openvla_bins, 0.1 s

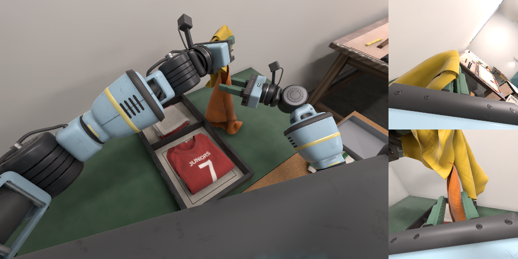R 101 -152 590, -91 -30 29, 42 -70 58, 33. L 95 -243 489, 60 -60 52, 75 22 -62, 4. Base. Head -15 52. Camera 1398, 0 -61 -79

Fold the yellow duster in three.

128 128 128 128 128 128 92 128 128 128 128 128 128 0 128 128 128 128 128
